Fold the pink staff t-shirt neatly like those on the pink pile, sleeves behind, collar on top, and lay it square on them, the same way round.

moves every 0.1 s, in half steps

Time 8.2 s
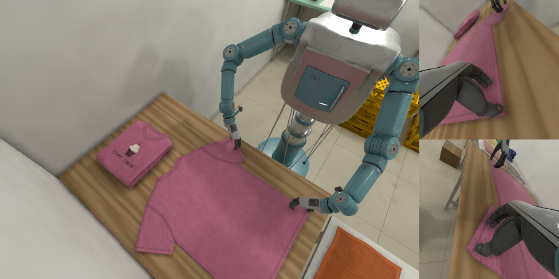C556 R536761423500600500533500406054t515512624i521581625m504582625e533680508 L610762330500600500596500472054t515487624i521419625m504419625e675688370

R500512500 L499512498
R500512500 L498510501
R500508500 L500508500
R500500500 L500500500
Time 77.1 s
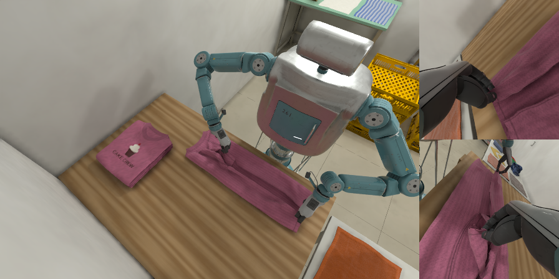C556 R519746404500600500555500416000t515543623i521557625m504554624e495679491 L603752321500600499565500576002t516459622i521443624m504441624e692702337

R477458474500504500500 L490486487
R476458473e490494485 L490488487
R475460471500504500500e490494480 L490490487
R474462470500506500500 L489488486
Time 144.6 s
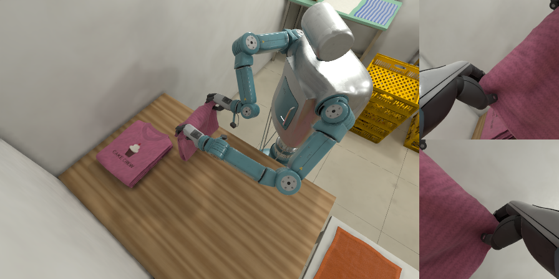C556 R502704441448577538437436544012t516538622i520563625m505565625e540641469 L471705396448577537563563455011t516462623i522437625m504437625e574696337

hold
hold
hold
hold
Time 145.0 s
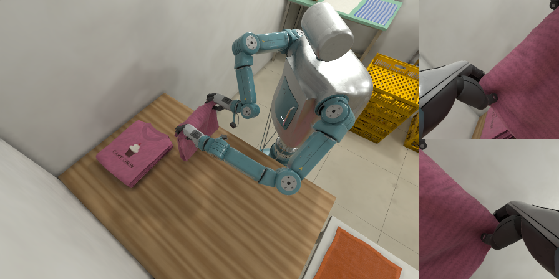C556 R502704441448577538437436544012t516538622i520563625m505565625e540641469 L471705396448577537563563455011t516462623i522437625m504437625e574696337

hold
hold
hold
hold
hold
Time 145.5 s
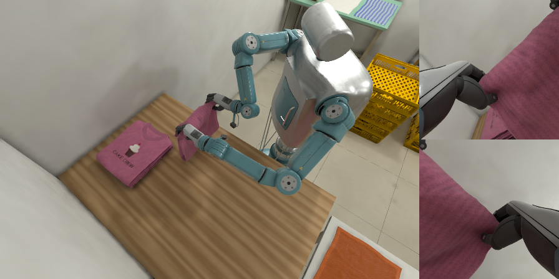C556 R502704441448577538437436544012t516538622i520563625m505565625e540641469 L471705396448577537563563455011t516462623i522437625m504437625e574696337

R497492502500498503500 L502490499502498503500
R495482507502496506500 L502482499502494506500
R492472509505492506500 L503472500502492506500
R490464510505490506500 L506464501503490508500
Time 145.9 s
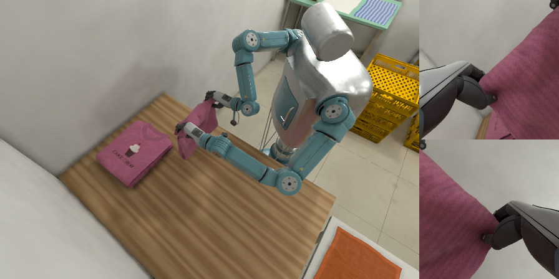C556 R501700442444574537438433540012t516538622i520563625m505565625e540638471 L471700396444575536563566459011t516462623i522437625m504437625e575697336

R487458513505488509500 L506458501505488509500
R484454515506486511500e497472528 L506456501506486511500
R484460515507486512500e493482531 L508460501507484512500
R484468515506484511500e493486531 L508468501507484512500
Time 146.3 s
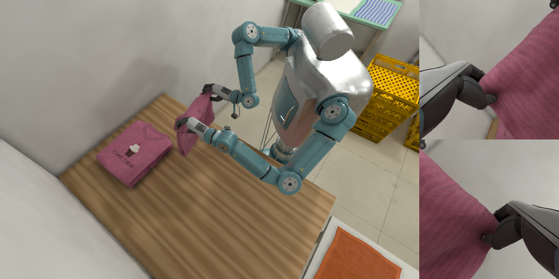C556 R497691445435568534439427531011t516538622i520564625m505565625e539633476 L473691397435569533561573469011t515462623i522437625m504436625e576701339

R483478514503482508500e491488537 L508478501505484509500
R483482514502482506500e489492541 L510482500502482506500
R484486515501482504500e489496544 L512486503501480504500
R483488514501482502500e493488543 L512488503501480502500
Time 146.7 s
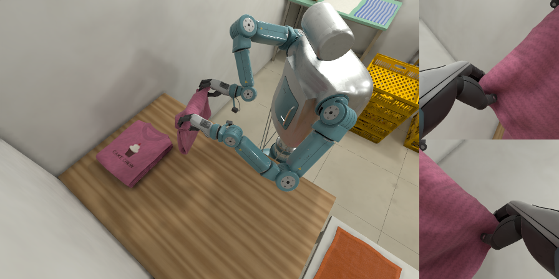C556 R493687448429566525438424522011t516538622i520564625m505565625e537631485 L475688397429566525562575478011t515462622i522437625m504436625e578709346

R481488512501480502500 L512488503501480502500
R481488512500480503500 L514486502500480503500
R483488514500480503500m500493497 L516490505500480503500
R483490514500482503500e497492545 L516490505500480503500
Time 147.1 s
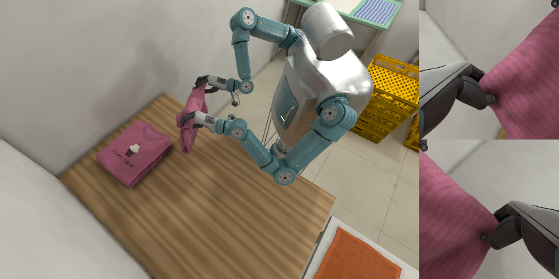C556 R489685450425564515437423513011t517538622i520564625m504564625e537627493 L478685397425565515563576487010t514462622i522437625m504436625e580714355

R483492511501482502500e495504552 L516492505500480503500e503520536
R480494510501480502500e493512556 L519494505500480503500
R480494510500480503500e496508556 L521494507501480502500
R482494509500480503500e499504551 L521494507501480502500e505512532
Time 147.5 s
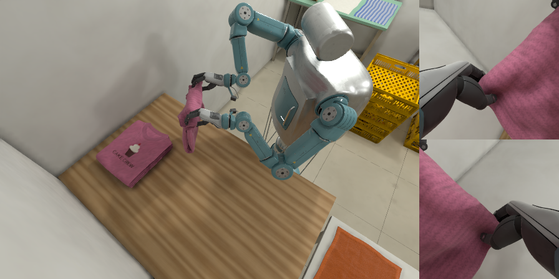C556 R485683451423563505437423504011t517538622i520564625m504564625e536628505 L482684398423564504564577497010t514462622i522437625m504436625e581719363

R483496508500482503500e500504543 L519498505498482501500e502506519
R485498507500484503500e502506539 L518498504498484501500e501504512
R489500506501488502500e500508533 L512500503501488502500e501502507
R494500505500492500500e500512526 L510498503501492502500
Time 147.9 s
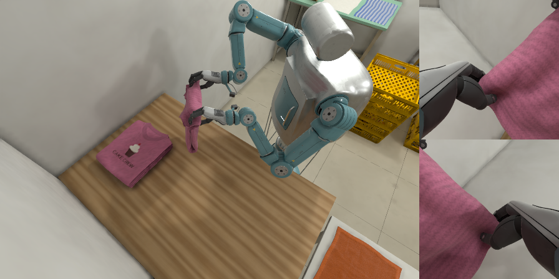C556 R482683453422562497438422496011t517538622i520564625m504564625e537629513 L485683398422563496563578504010t514462622i522437625m504436625e581720366

L506500501
R498500501
Rt500516494
hold
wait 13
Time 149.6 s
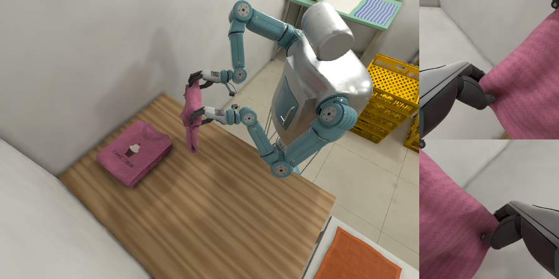C556 R482683453422563496438422496011t518538622i520564625m504564625e537630515 L485683398422563495563578504010t514462622i522437625m504436625e581720367

hold
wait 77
R491500502 L494500502e493492491
R481500505501498502500e498514517 L485500507e485486487
R469500509500498503500e497526528 L475500510e479484489
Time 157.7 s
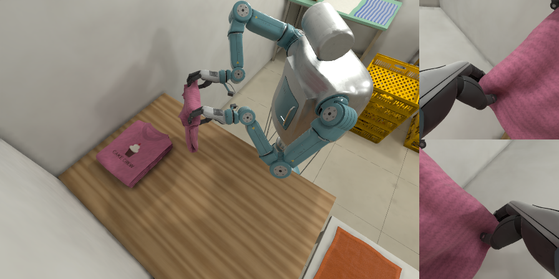C556 R479683453422562496438422496011t518538622i520564625m504564625e536631516 L483683399422563495563578504010t514462622i522437625m504436625e580719365

R457500513500498503500e497532535 L468500515500498503500e477484500
R448500515500496503500e498540540 L462500517e473480501
R442500517500496503500e498542540 L456500519500500503500e470476501
R439502520500496503500 L454500519500500503500e469478506
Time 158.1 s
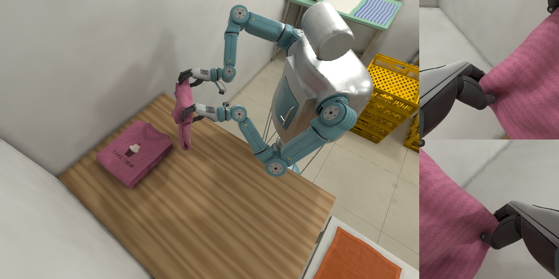C556 R468683457421561494439421495011t518538622i520564625m504564625e536639523 L475684403421562494561579504010t514462622i522437625m504436625e574714365

R439500520500496503500 L455500520501500504500e469478509
R440500517498496504500e500518513 L455500520501498504500e468474505
R440500517498496504500e500532516 L454500519e466468501
R441502518500496503500e499530511 L454500519500500503500e467468503
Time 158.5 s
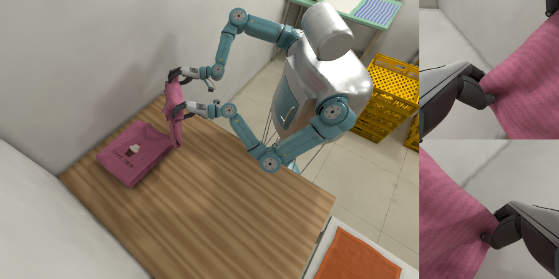C556 R455684460420559491441420494011t518538622i520564625m504564625e536644526 L465684407420560493560580505010t514462622i522437625m504436625e567708366

R441500518500496503500e498520504 L455500520500500503500e473474514
R441500518500496503500e498514497 L456500519500500503500e477480526
R440500517500496503500e495514491 L456502519500500503500e478482530
R440500517500496503500e494516489 L455502520500498503500e477480533
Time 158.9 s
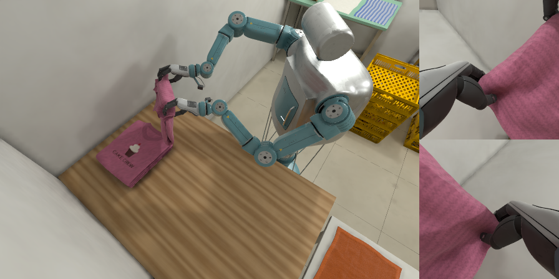C556 R442684464419558489443419492011t518538622i520564625m504564625e535647526 L455684411419559493558581505010t514462622i522437625m504436625e561703371

R441500516498496504500e493518485 L455502520501498504500
R447500516499496506500e495514484 L460500516
R455502514 L465500514500500503500
R467500510 L473498511i499514495
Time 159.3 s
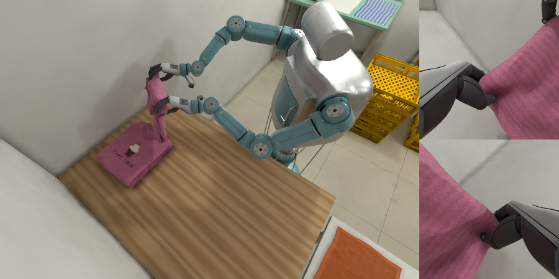C556 R431684467418556487445417491011t518538622i520564625m504564625e534651522 L447684415418557492557582505010t514462622i522437625m504436625e557699378

R476500508500498500500 L482500506
R488500504 L492500503
hold
R500498500
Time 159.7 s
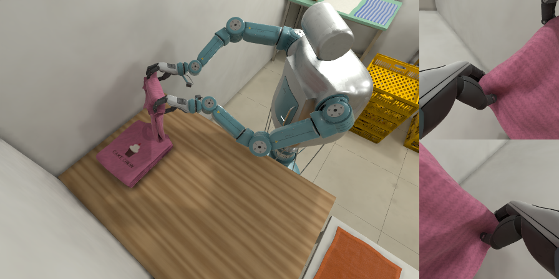C556 R429684468418556486445417490011t518538622i520564625m504564625e533652521 L445684415418557492557582505010t514462622i522437625m504436625e556697380

hold
hold
hold
hold
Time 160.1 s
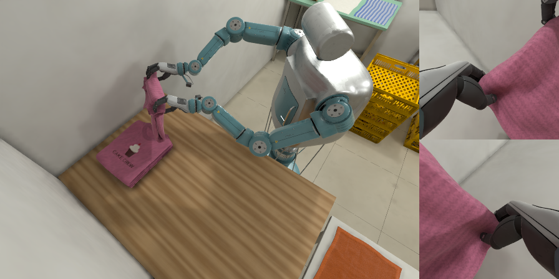C556 R429684468418556486445417490011t518538622i520564625m504564625e533652521 L445684416418557492557582505010t514462622i522437625m504436625e556697380

hold
hold
hold
hold
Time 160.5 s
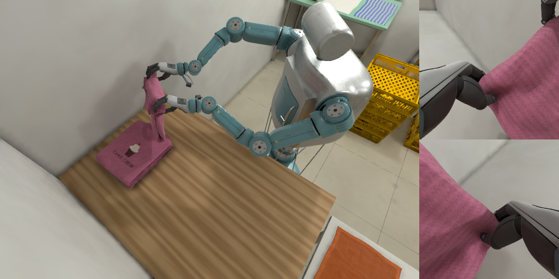C556 R429684468418556486445417490011t518538622i520564625m504564625e533652521 L445684415418557492557582505010t514462622i522437625m504436625e556697380

hold
hold
hold
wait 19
Re499492496
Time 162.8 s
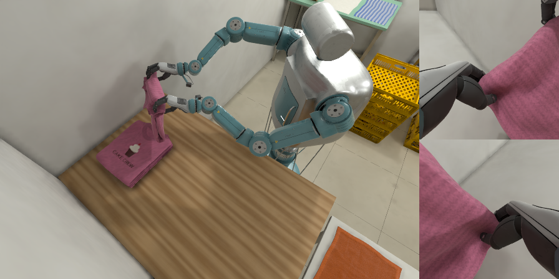C556 R429684468418556486445417490011t518538622i520564625m504564625e533652521 L445684415418557492557582505010t514462622i522437625m504436625e556697380

Re497480487
Re497472480
Re497466474
R500498500e498464468
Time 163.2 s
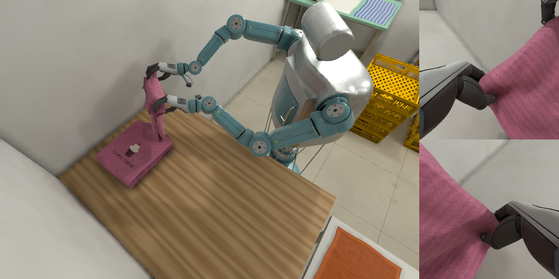C556 R429684468418556486445417490011t518538622i520564625m504564625e533647517 L445684415418557492557582505010t514462622i522437625m504436625e556697380

R500500500e500466467
Re501468466 L500498500
hold
hold
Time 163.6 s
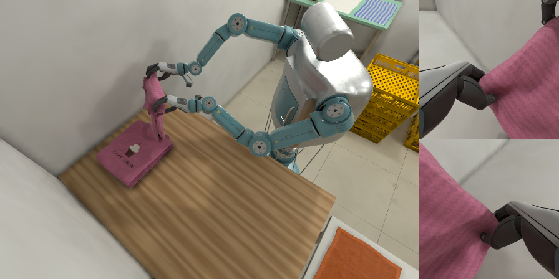C556 R429684468418556486445417490011t518538622i520564625m504564625e533641511 L445684415418557492557582505010t514462622i522437625m504436625e556697380

hold
R500498500
hold
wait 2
B501499501
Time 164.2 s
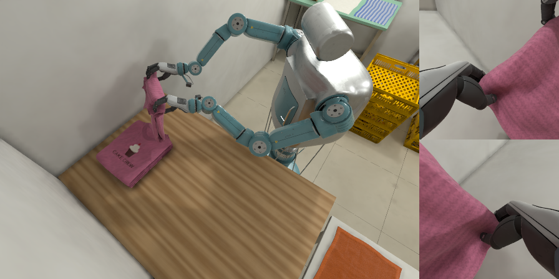C556 R429684468418556486445417490011t518538622i520564625m504564625e533641511 L445684416418557492557582505010t514462622i522437625m504436625e556697380

B504495506
B509488514
B515480524
B522472534
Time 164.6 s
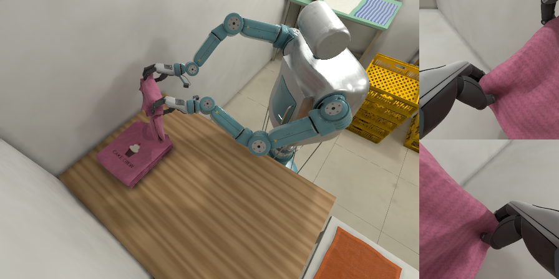C556 R424684464419556483445417488011t518538622i520564625m504564625e526641512 L442684412418557489556582508010t514462622i522437625m504436625e554697381

B528465542
B532459549
B536455554
B539452558
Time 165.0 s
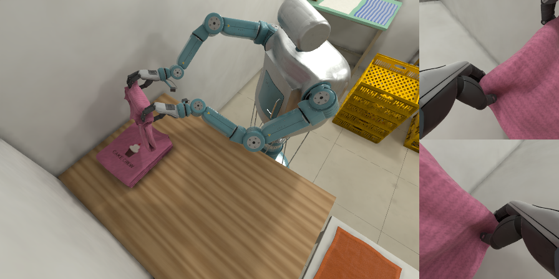C556 R407684449422556471447417480011t518538622i520564625m504564625e501641512 L432684401421557477555582516010t513462622i522437625m504436625e548697387

B541450561
B542450563
B542450562
B540451560
